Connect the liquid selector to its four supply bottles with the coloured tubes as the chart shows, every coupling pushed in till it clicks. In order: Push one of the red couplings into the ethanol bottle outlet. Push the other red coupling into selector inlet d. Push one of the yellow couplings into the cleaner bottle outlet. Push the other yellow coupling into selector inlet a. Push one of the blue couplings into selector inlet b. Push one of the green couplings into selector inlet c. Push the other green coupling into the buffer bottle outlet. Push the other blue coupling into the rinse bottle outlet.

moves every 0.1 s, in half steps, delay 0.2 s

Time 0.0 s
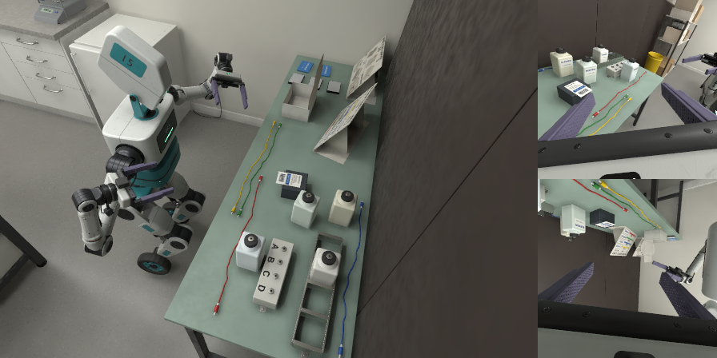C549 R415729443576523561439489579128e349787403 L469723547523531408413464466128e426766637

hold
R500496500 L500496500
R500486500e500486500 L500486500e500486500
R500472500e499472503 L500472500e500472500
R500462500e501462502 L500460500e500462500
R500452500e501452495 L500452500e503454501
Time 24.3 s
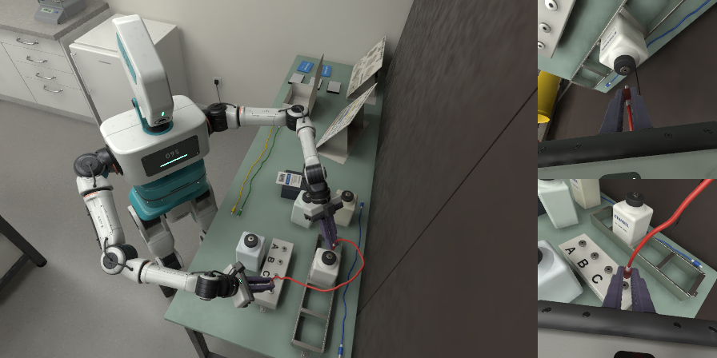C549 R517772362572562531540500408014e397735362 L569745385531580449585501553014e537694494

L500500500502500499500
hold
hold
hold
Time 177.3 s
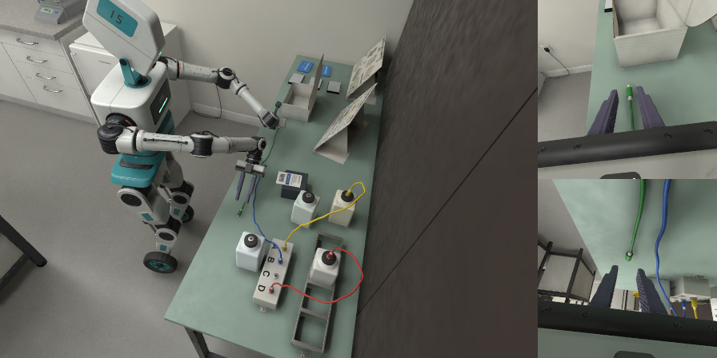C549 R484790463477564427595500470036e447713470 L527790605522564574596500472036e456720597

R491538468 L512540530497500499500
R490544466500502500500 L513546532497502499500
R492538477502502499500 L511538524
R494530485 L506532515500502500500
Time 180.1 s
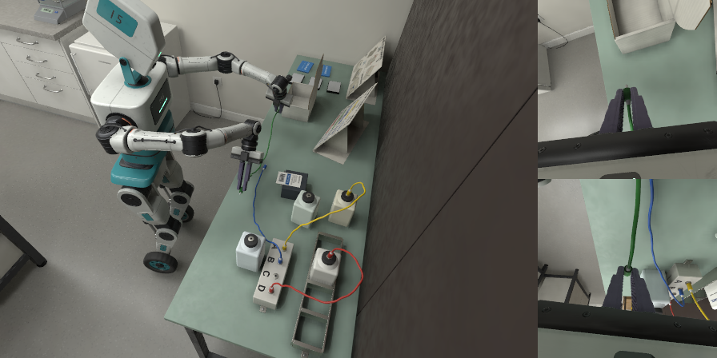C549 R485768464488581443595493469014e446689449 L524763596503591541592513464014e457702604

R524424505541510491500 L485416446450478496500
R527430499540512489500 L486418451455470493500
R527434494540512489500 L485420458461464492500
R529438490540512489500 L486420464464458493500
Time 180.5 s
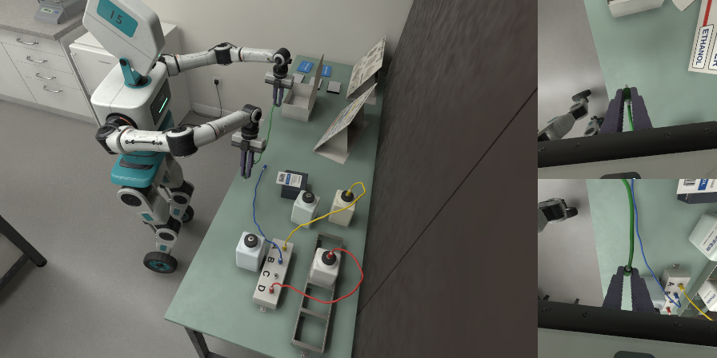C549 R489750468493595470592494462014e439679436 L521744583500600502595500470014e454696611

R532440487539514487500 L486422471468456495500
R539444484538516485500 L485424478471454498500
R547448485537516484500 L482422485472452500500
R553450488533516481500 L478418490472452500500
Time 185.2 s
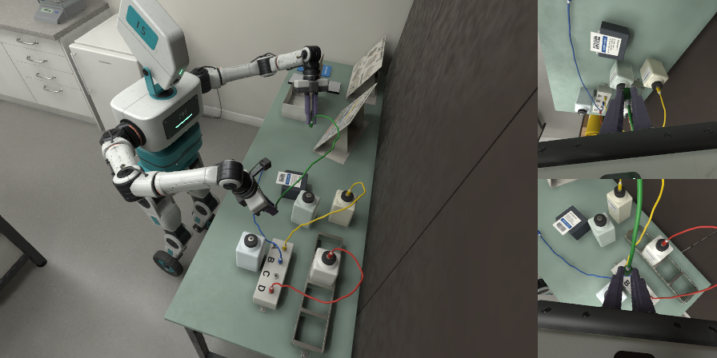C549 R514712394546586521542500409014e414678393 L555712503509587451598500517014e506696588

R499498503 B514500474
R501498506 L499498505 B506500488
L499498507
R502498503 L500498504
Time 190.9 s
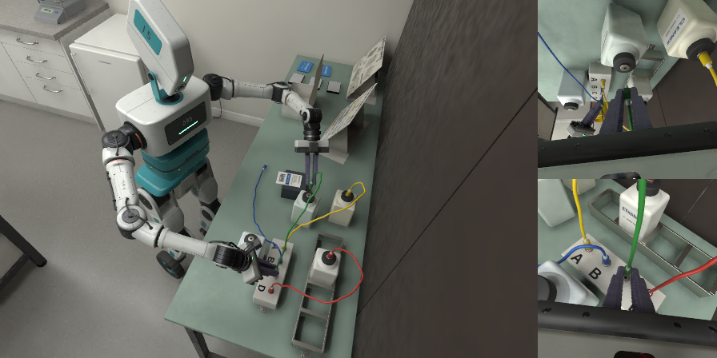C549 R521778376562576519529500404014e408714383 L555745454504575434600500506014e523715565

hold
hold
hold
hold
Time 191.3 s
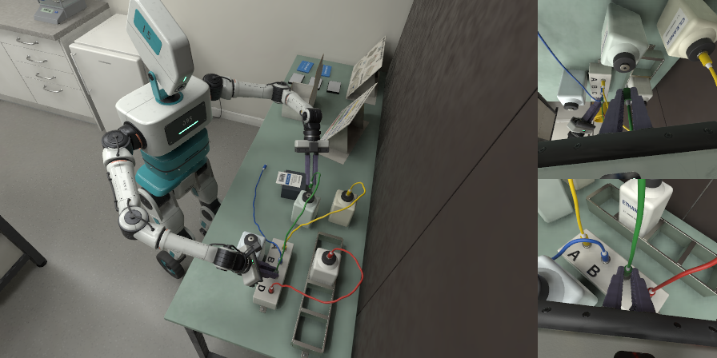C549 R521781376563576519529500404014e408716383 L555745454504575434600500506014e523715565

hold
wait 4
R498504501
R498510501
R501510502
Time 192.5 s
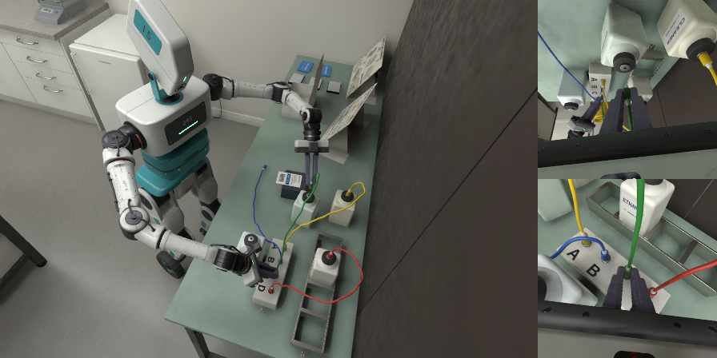C549 R521783376563576519529500404014e408717383 L555745454504575434600500506014e523715565

R496520500
hold
hold
hold
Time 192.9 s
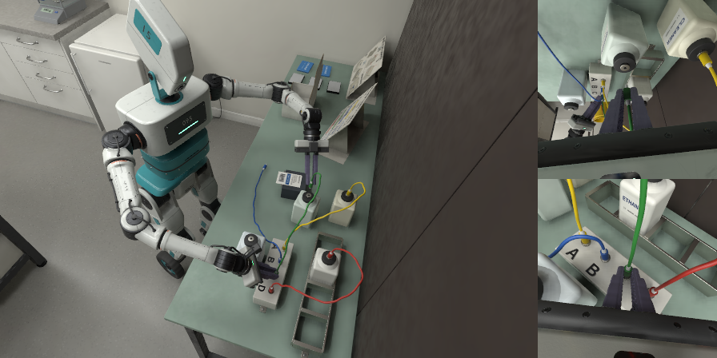C549 R522784376563575519529500404014e409718384 L555745454504575433600500506014e523715565

hold
hold
L502500499
R494516501500498504500
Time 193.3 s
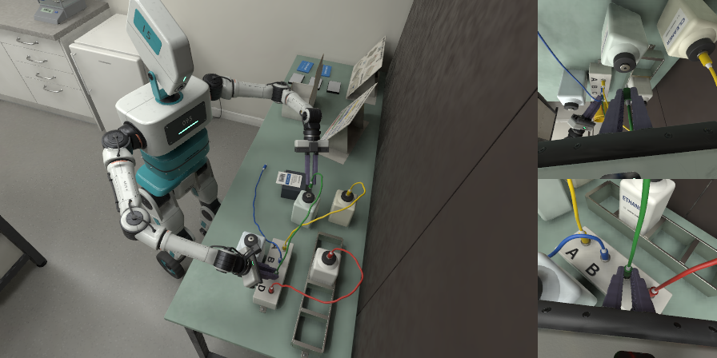C549 R522785376563575519529500404014e409718384 L555745454504575433600500506014e523715565

R492530502499498507500
R488542502
R486548503
R486546503500498509500
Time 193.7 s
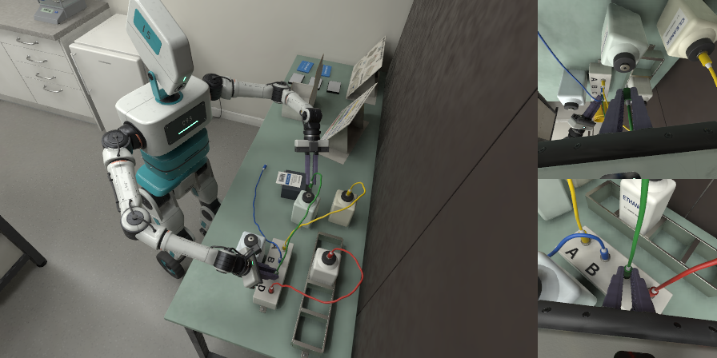C549 R521785376563575519529500404014e409718384 L555745454504575433600500506014e523715565

hold
hold
hold
R489538504499498510500
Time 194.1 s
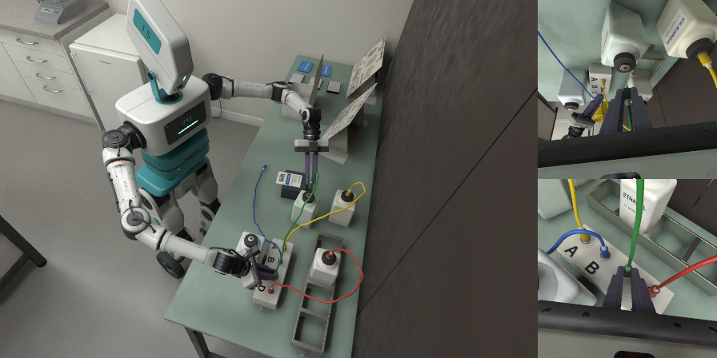C549 R521786376564574520529500404014e409719384 L555745454504574433600500506014e523715565

R493518504499500505500
R499500503499500503500
R499496503501500502500
hold
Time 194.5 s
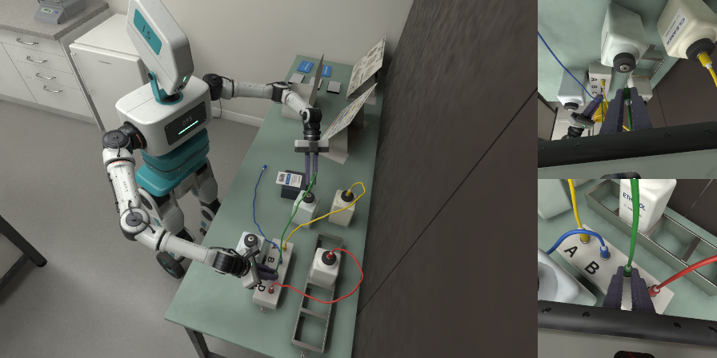C549 R521786376564574519528500404014e408719384 L555745454504575434600500506014e523715565

hold
hold
hold
hold
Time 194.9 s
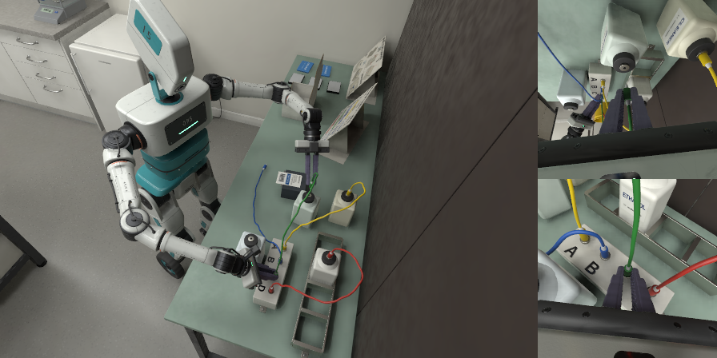C549 R521786376564575519528500404014e408719384 L555745454504575434600500506014e523715565

hold
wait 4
L500518500
L500534500
L500542500498498501500
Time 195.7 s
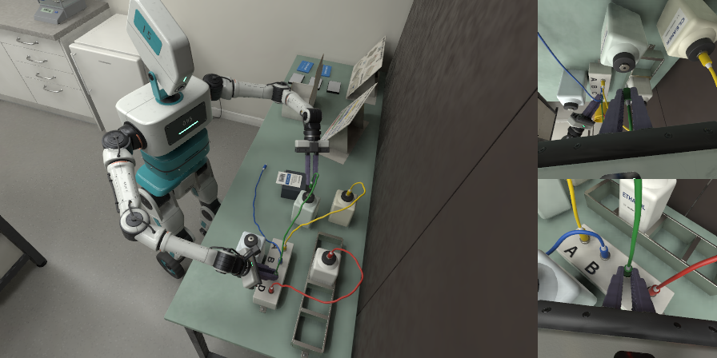C549 R521786376564575519528500404014e408719384 L555745454504575434600500506014e523715565

L500538500
L500522500497500499500
hold
L498500501500500500500
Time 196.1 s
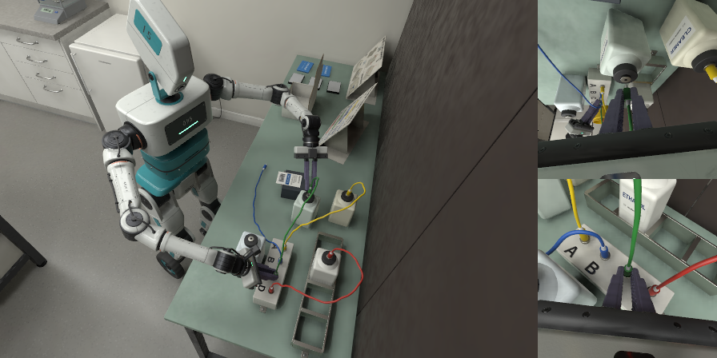C549 R521786376564575519528500404014e408719384 L555754454504574433600501507014e522719566

L498500501
hold
hold
hold
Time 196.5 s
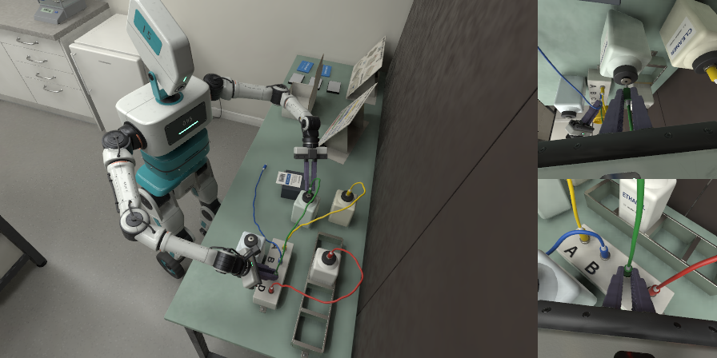C549 R521786376564575519528500404014e408719384 L555754454504574433600500507014e522719567

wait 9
L499504503
L499510503
L500510500
L500508496
L500508496
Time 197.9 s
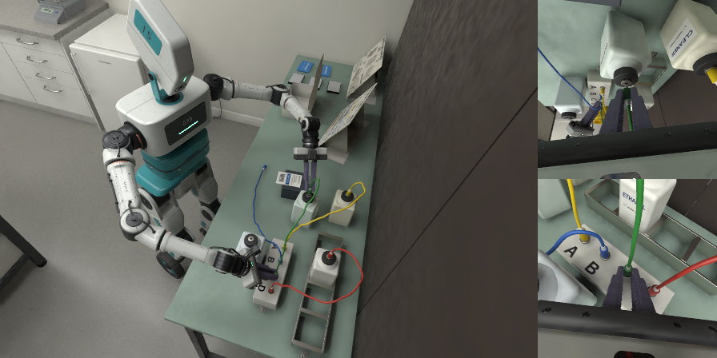C549 R521786376564575519528500404014e408719384 L555756454504574433600500507014e522720567

L500510500503500501500
L500516504
L499520505
hold
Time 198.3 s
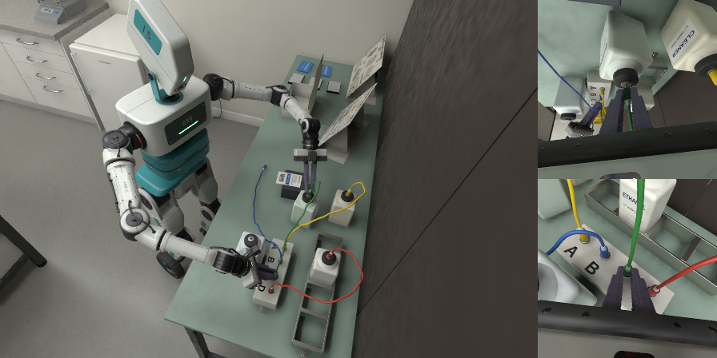C549 R521786376564575519528500404014e408719384 L555757453504574433600501507014e522720566

L500514504
hold
hold
hold
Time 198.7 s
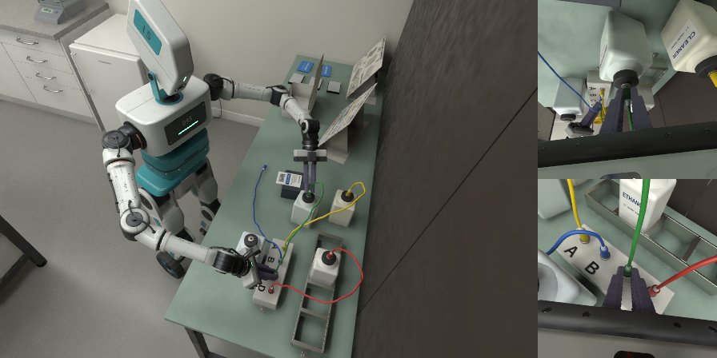C549 R521786376564575519528500404014e408719384 L555758453504574432600500507014e521721567

hold
hold
L499528507505500501500
L499540507508500502500
L499548510
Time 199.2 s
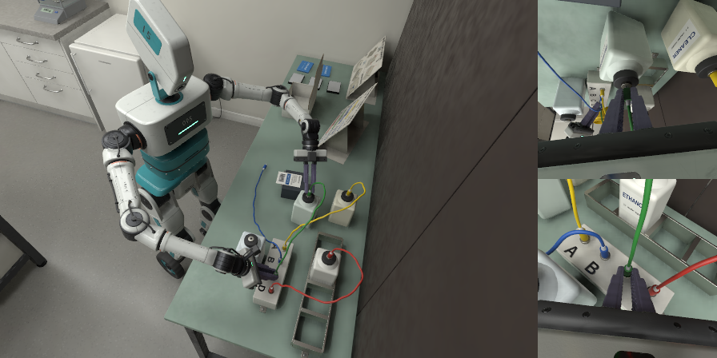C549 R521786376564575519528500404014e408719384 L555758453504574432600500507014e521721567

L500552512511500503500
L500554512
L499552510514500504500
hold
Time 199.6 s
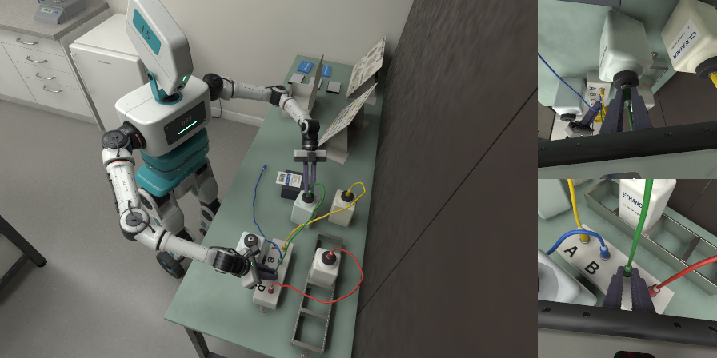C549 R521786376564575518528500404014e408719384 L555758453504573431600500507014e521721567

L499536507
L499516503505500501500
L502494499502500499500
L501490497500500500500
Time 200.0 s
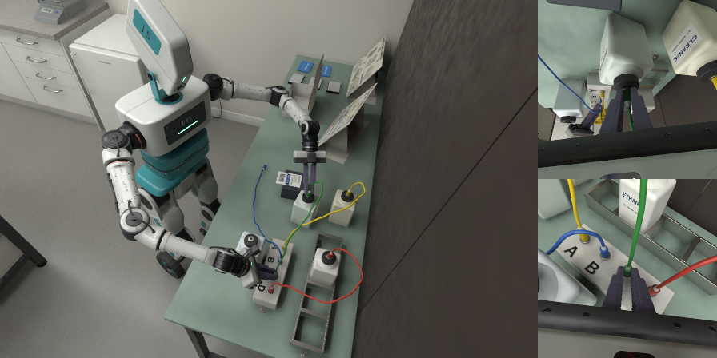C549 R521786376564575518528500404014e408719384 L555760454504573432600500506014e521722567

hold
hold
hold
L498498501500500500500
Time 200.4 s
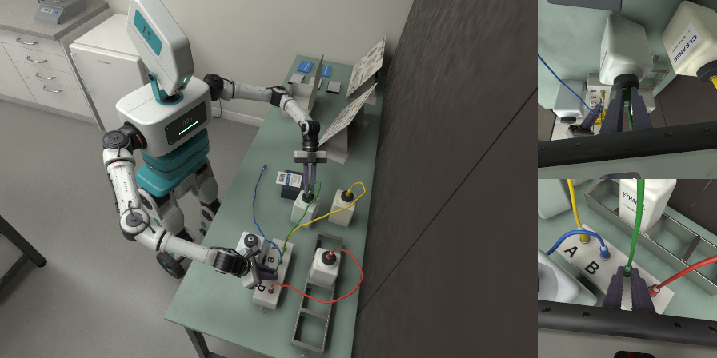C549 R521786376563575519528500404014e408719384 L555760454504574433600501506014e521721566

hold
hold
hold
L498498501500500500500
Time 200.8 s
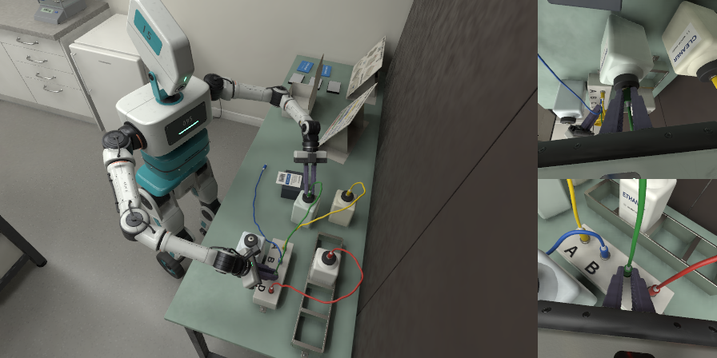C549 R521786376563575519528500404014e408719384 L555760454504575434600501506014e521721566

hold
hold
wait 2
R501496502500498500522 L498498501500500500522
hold
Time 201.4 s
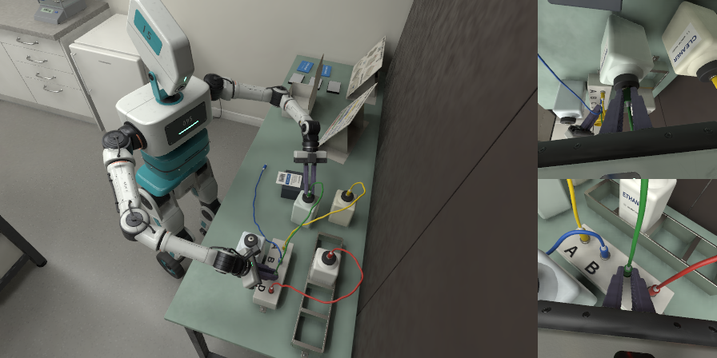C549 R521786376563575519528500404014e408719384 L555760454504575434600501507014e521721566

R499496503502500499500
hold
hold
hold
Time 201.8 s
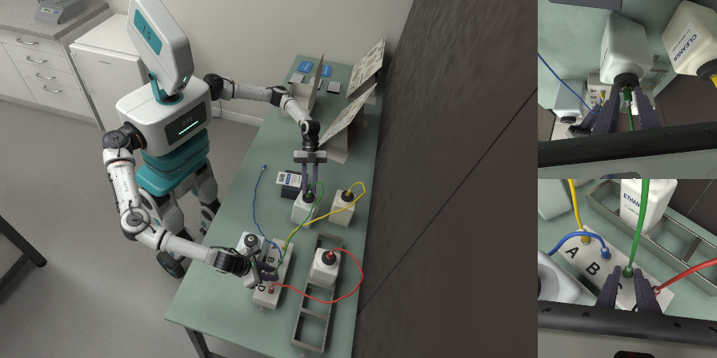C549 R521786377563575520529501404036e408719384 L555759454504575434600501506036e521721566

hold
hold
R487482494 L502482515497500499500
R463450487 L500448541
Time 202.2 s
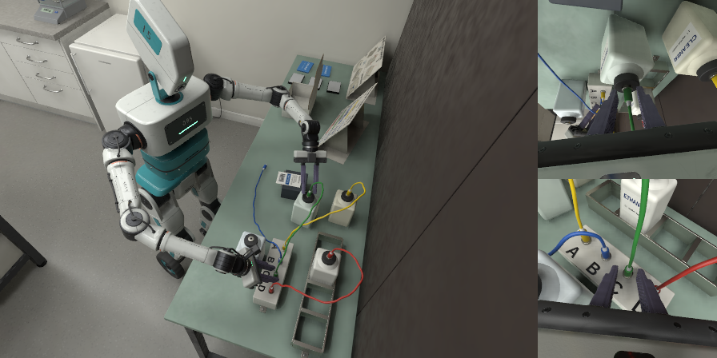C549 R521786376563575520529501404036e408719384 L555759454504575434600501506036e521721566

R444418483496490498500 L500422560497502490500
R440402484492474493500 L500416564497508474500
R447398484489460488500 L502428556499514462500
R456400491487452485500 L505440545501516453500
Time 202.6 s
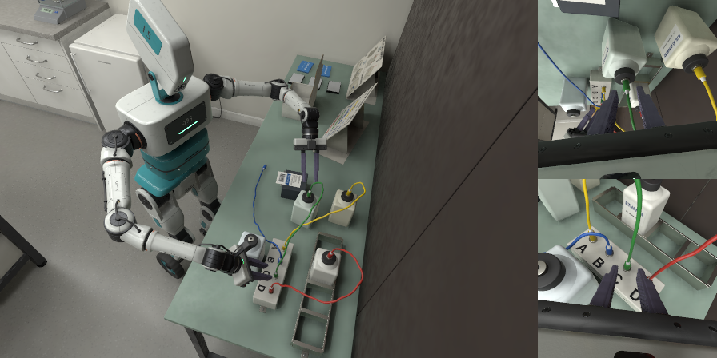C549 R512773373564574521533498406036e400714380 L555747463508573432600495505036e520717574

R464406505485448481500 L507444537504518450500
R471412521485448481500 L506448531508518449500
R478428542486448480500 L507452524512516452500
R487452565485450478500 L509452516514516453500
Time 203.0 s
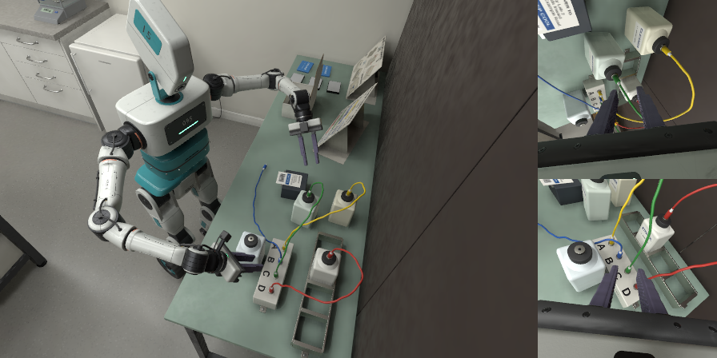C549 R503752373563569536563482424036e392708377 L556734473525569431591460493036e516712586

R492476578487450477500 L510454510519516452500
R495492584487450477500 L509454508520516454500
R496500583488452475500 L511458507523518455500
R498506582488452475500 L514460508525518456500
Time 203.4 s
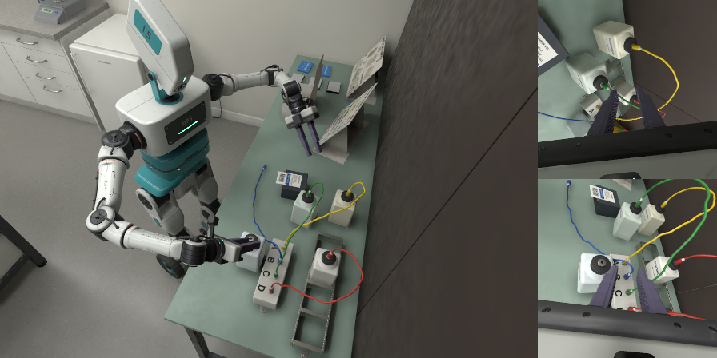C549 R500743387557564551582463455036e391708377 L557723477541565436569432475036e515708588

R497510580489452472500 L512460509526518457500
R499512579489452472500 L512462514528520461500
R496514578488454470500 L513464518531520462500e503478498
R496514578489454469500 L512466521531520462500
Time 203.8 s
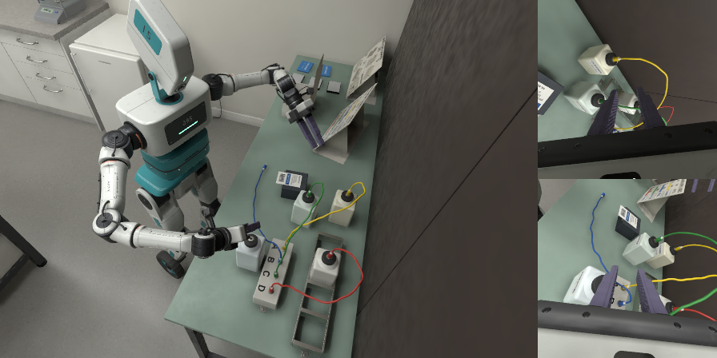C549 R499744405548559565582444490036e394712378 L560714479553561442539421453036e517705586

R494512579488456467500 L512466521532520463500
R494512579488458467500 L512468521535520464500
R493512580489458465500 L510468522536520466500
R492510578488458463500 L510466522537520468500
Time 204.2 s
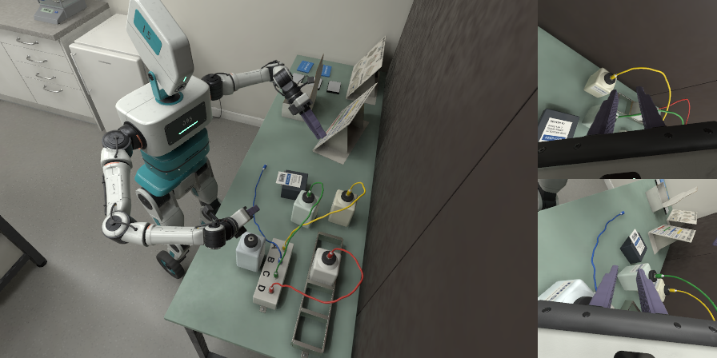C549 R498747422538555575564426522036e398718380 L563707483562559448508429430036e517701585

R490510579488460463500 L511464524537520468500
R489508582489462460500 L511464524538520469500
R490510584488464459500 L511462524539520471500
R491512586488466459500 L510456522540520470500
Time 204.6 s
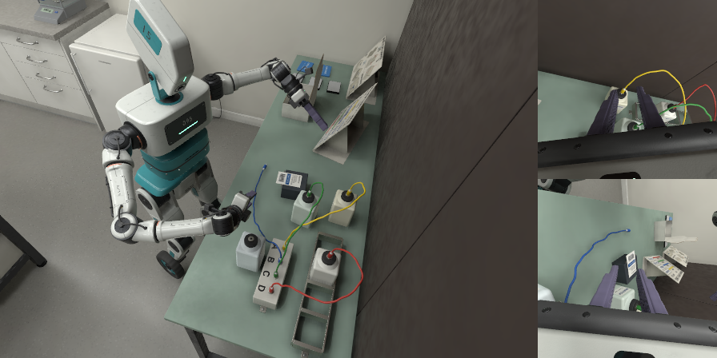C549 R496749440528552580531416544036e402723382 L565699488569557454481453414036e517698585

R494514586485468458500 L511458524541520472500
R497518587484470456500 L512468525541520475500
R499524588484470456500 L510480522530514480500
R502528589482472457500 L506492510513506490500
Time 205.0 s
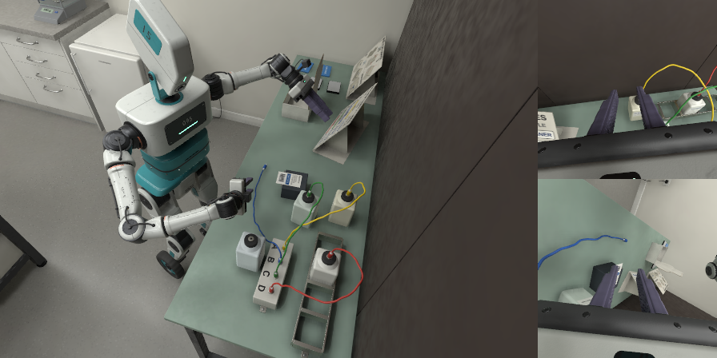C549 R494752459524552582490418556036e405728385 L567690494574555461461488409036e518694583

R508534590481474455500e528516521
R510542591479476455500e533516525 L500500500500500500500
R516546592477476456500
R519552595475478457500
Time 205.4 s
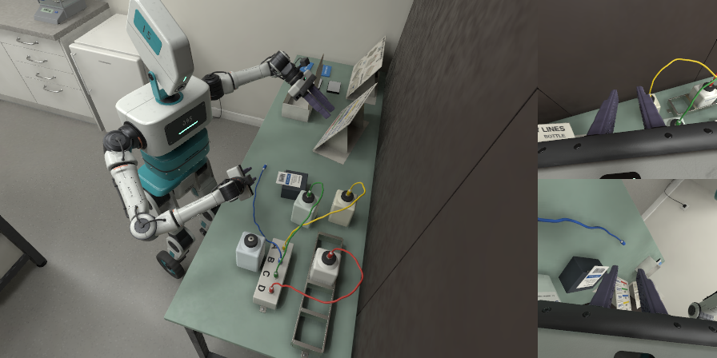C549 R494759479525555580451436560036e411733390 L568688496576554463456500410036e517693584

R520558597474480458500
R523562597475480459500
R526566594475482464500
R528570590475484468500
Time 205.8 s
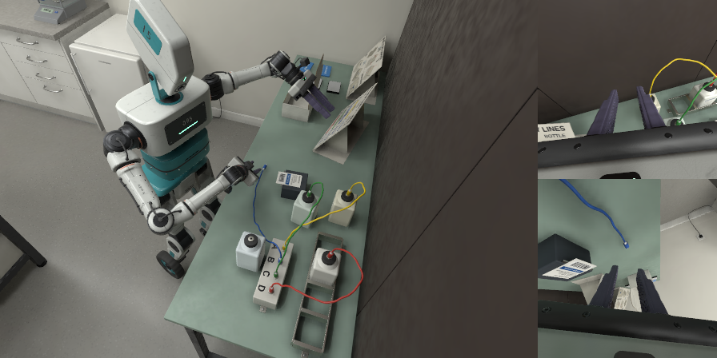C549 R498769498530559574427464558036e421737399 L568688496576554463456500410036e517693584

R526570577481486474500
R523566561485490481500
R516548537489496488500
R508524514
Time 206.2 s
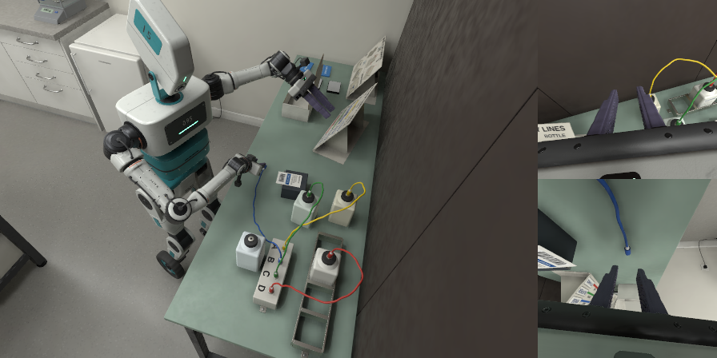C549 R503786519536564568413495550036e431742413 L568688496576554463456500410036e517693584

hold
R501502497500500500500
hold
hold
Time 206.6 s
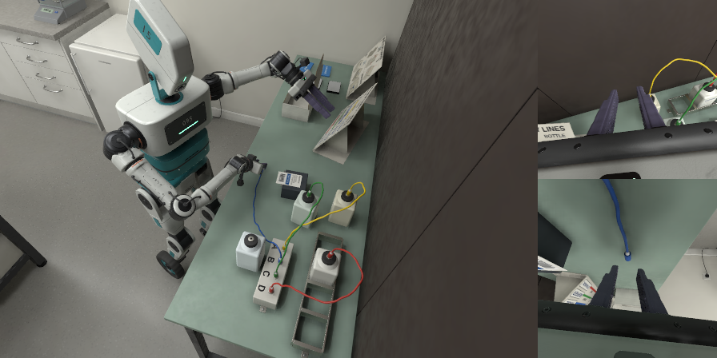C549 R505790523538564567413501549036e433744419 L568688496576554463456500410036e517693584

R510520513501502502500
R519540526501504502500
R519544529501504502500
R515536522500504500500
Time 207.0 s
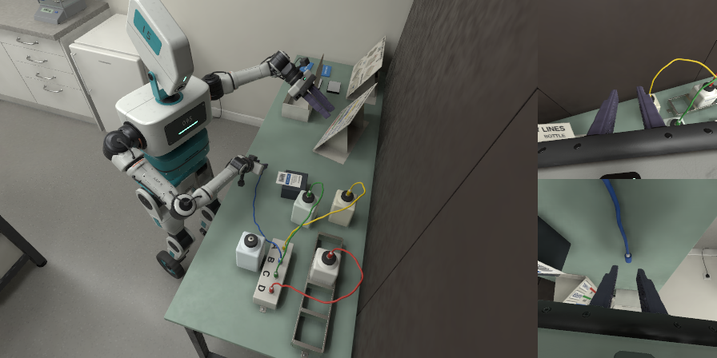C549 R506793525538564567413500549036e434744420 L568688496576554463456500410036e517693584

R510530513
R504526507
R502514503
hold
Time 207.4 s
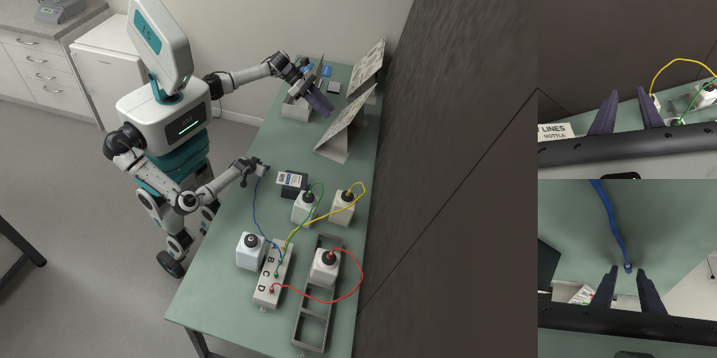C549 R509801529539564566414500551036e435748428 L568688496576554463456500410036e517693584

hold
R500500500500500500464
hold
hold
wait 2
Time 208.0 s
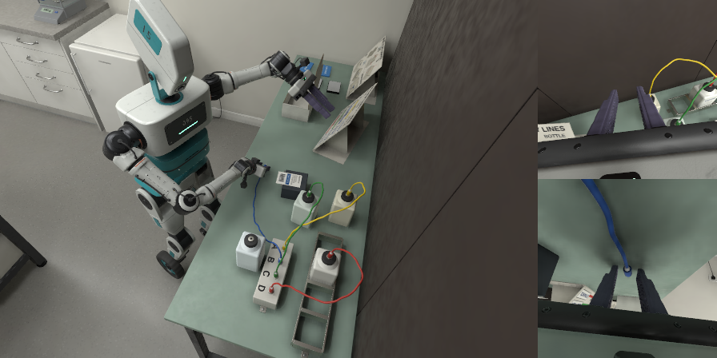C549 R509802529539564566414500551034e434749428 L568688496576554463456500410036e517693584

hold
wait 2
R499458494499500498500
R499414487498498497500
R498394476494492490500
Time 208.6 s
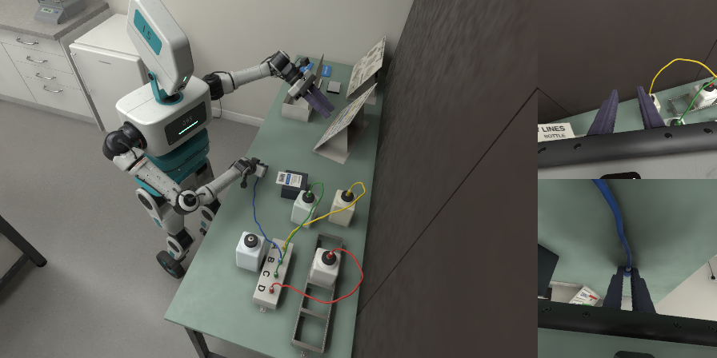C549 R509802529539564566414500551014e434749428 L568688496576554463456500410036e517693584

R496392468492486482500
R495394455490482474500
R493398444488478470500
R493402435485478469500e486432432
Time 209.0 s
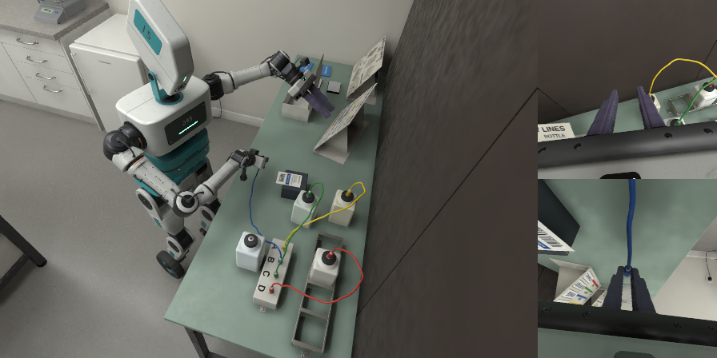C549 R509781524541564565412509547014e436740420 L568688496576554463456500410036e517693584

R492406429481478467500 Le498494504
R491410424479476464500
R492412422478476462500
R494414421475478461500
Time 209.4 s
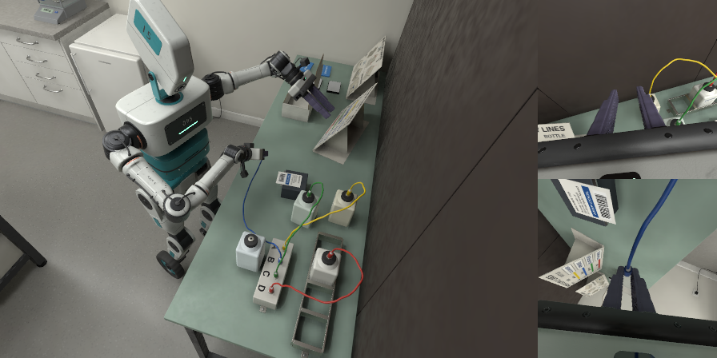C549 R507759510546560565411535530014e434726405 L568688496576554463456500410036e517693584

R496416420474478462500
R496414420469478462500
R497412421467480462500
R497414421465482462500
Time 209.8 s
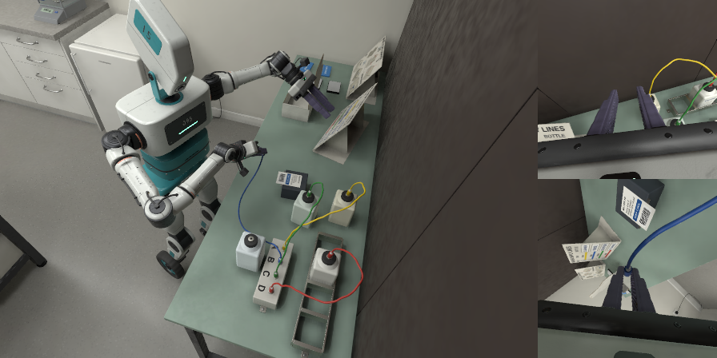C549 R506740493553557563423564507014e424713392 L568688496576554463456500410036e517692584

R497416421464484465500
R497418419461486467500
R497420414457486469500
R494426409455488473500
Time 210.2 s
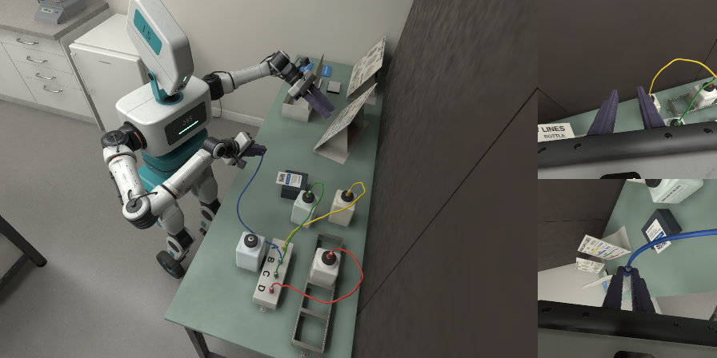C549 R505723477560556557442580481014e414702385 L568688496576554463456500410036e517692584

R490432402454490476500
R489442396451492479500
R488452390452494484500
R485466384453494490500e454472492
